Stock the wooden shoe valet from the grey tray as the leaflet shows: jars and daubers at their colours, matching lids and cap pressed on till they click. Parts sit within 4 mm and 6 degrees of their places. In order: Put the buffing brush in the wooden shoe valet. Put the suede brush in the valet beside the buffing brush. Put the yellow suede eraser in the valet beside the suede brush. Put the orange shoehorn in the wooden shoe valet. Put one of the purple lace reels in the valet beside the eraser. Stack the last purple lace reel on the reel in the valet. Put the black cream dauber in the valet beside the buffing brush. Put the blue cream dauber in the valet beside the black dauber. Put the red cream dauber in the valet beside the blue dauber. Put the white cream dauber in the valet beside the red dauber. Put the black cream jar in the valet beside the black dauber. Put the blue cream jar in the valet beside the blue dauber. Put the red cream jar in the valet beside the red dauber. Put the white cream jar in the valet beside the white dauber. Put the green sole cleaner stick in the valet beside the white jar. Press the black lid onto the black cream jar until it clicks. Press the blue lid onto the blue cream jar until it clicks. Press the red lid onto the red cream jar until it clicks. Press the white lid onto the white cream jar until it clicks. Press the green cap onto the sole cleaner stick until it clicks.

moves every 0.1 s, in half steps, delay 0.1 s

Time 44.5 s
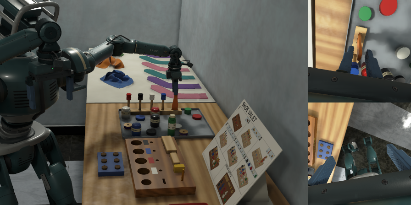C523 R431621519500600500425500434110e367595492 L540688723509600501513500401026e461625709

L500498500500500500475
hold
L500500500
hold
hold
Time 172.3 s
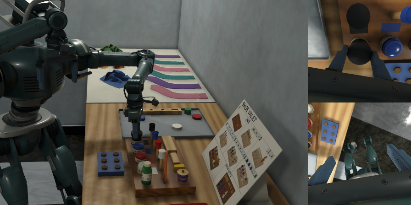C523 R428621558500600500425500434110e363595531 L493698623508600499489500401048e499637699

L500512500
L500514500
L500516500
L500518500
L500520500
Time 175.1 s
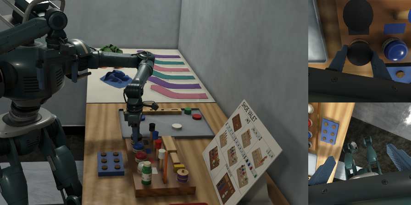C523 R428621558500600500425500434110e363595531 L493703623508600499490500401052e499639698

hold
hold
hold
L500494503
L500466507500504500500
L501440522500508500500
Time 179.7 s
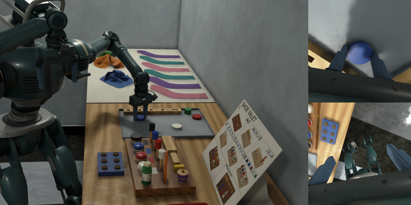C523 R428621558500600500425500434110e363595532 L496716700501600500421501439048e451630752

L501444437500494500500
L498446415501492502500
L499446404500492500500
L500450401500492500500
L499452400500492500500
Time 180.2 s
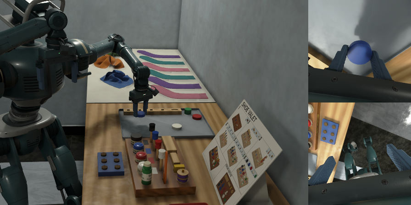C523 R428621558500600500425500434110e363595531 L496702683501600500424501435048e460632748

L499454397500492500500
L499456397498490501500
L500456398498490501500
L500456398500492500500
Re500498500 L499460397500492500500e567490405
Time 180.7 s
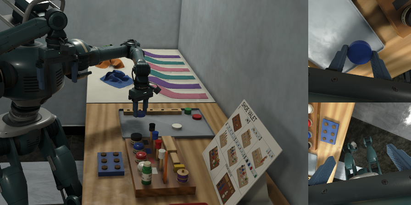C523 R428621558500600500425500434110e363595531 L496690656500600500430500429048e482634730

L500464394500490500500e559486400
L501468393500490500500e550482395
L500478391500492500500e541490393
L499488390497492500500e531492396
L498512392497492500500
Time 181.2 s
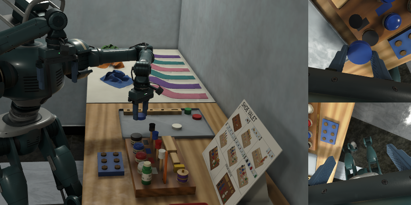C523 R428621558500600500425500434110e363595531 L496681627500600501436501423048e498631703

L499534404499492498500
L501560430500494500500
L501576457499496498500
L501570482
L501552494
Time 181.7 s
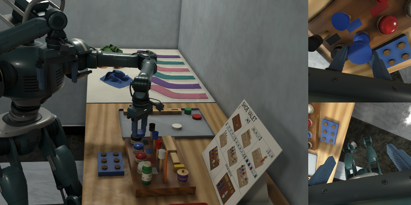C523 R428621558500600500425500434110e363595531 L496691606500600500441500420048e501635681

L502528499498500501500
hold
hold
hold
L498504501
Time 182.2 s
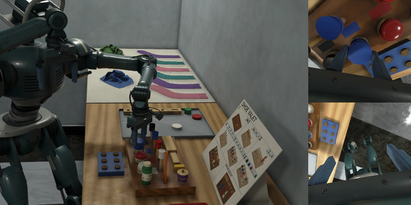C523 R428621558500600500425500434110e363595531 L496698605500600500441500419048e501638680

L498508501
L500512500
L500514500
L500518500
L500520500
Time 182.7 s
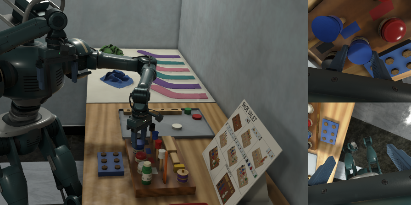C523 R428621558500600500425500434110e363595531 L496701605500600500441500419048e501639680

L500520500
L500522500
L500528500500500500500
L500530500
L500530500
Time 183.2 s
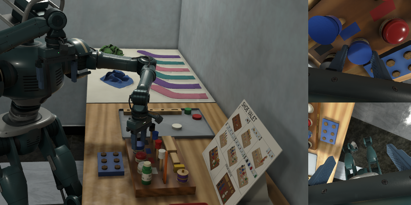C523 R427621558500600500425500434110e363595531 L496702605501600499441500419048e501640680

hold
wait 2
L498514501
L498504501
L498496501
L498490501
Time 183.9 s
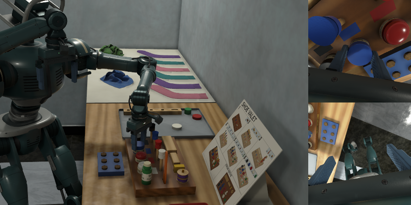C523 R428621558500600500424500434110e363595531 L496703605501600499441500419048e501640680

hold
L500494500
hold
hold
hold
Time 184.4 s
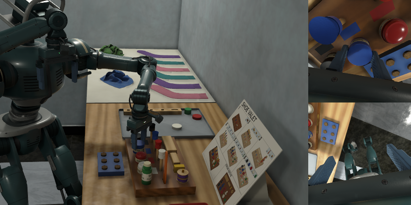C523 R428621558500600500425500434110e363595531 L496702605500600499441500419048e501640680

L498504501
L498510501
hold
hold
hold
L498500501501500502521
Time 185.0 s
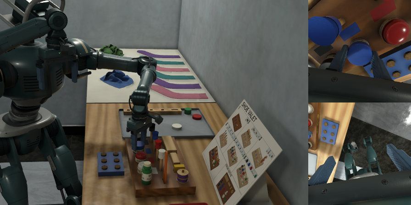C523 R428621558500600500425500434110e363595531 L496703605501600499441500419048e501640680

hold
hold
hold
L502496499
L503466500
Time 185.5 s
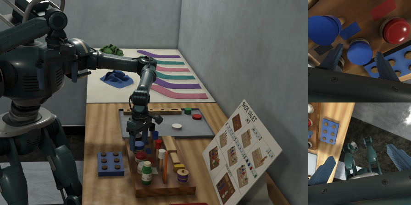C523 R428621558500600500425500434110e363595531 L496703605500600500441500419069e501640680

L504430505
L513410518499498498500e504458522
L524410532499494498500e499456536
L536426553499492498500
L545442566499492498500
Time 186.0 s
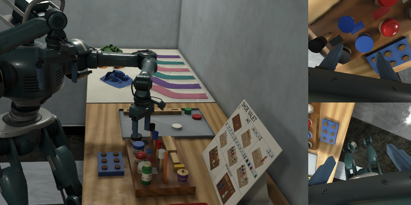C523 R428621558500600500425500434110e363595532 L498686609501600499442500418069e501633685

L554462577499490496500
L559478581499488496500
L561494584498488497500
L560502585498488497500
L560510585500488497500
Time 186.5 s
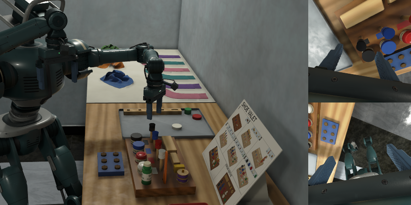C523 R428621558500600500425500434110e363595532 L513677629504600497450500413069e497631704

L558514584499488496500
L558520584499488496500
L558524584499488496500
L560526582499490496500
L560528582498490497500
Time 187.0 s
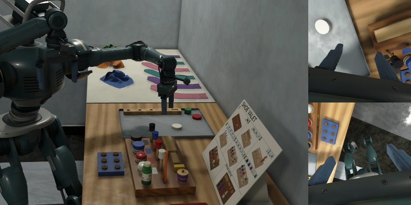C523 R428621558500600500425500434110e363595532 L528681651508600497460500408069e490633720

L558528584498488497500
L557528582499488496500
L557530582499488496500
L557530582499488496500
L557530582499490496500
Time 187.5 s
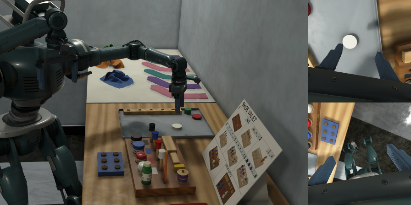C523 R428621558500600500425500434110e363595532 L544688674511599496470499405069e484634729

L558530579499490496500
L557532582499488496500
L557532582501488494500
L556534580501490494500
L555536576499490496500e517502480
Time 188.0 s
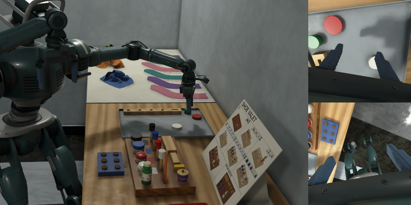C523 R428621558500600500425500434110e363595532 L559697696515599497480500402069e483635729

L547540565499490496500e520504476
L535540549500492497500e520506476
L519526526
hold
hold
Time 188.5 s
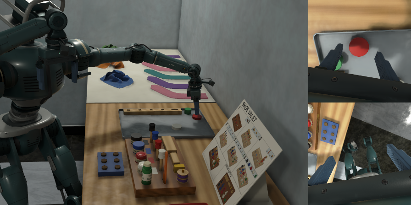C523 R428621558500600500425500434110e363595531 L570706711517599498487500401069e487637724

hold
hold
hold
L502512499
L503524500499500498500
L503532500
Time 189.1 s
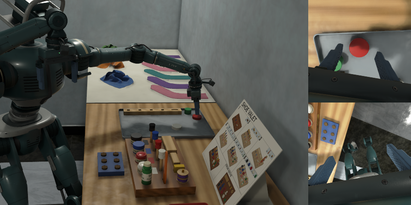C523 R428621558500600500425500434110e363595532 L570707711517598498487500401069e487637723

L501534502
L500530500
L499524498
L500514500
hold
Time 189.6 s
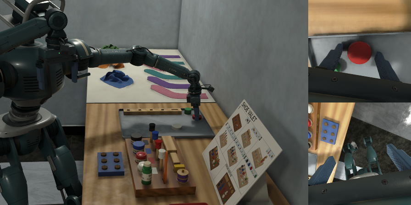C523 R428621558500600500425500434110e363595532 L570715711518598497487500401069e489639721

hold
hold
L500500500500500500460
L500500500500500500460
L500500500500500500460
L500500500500500500460
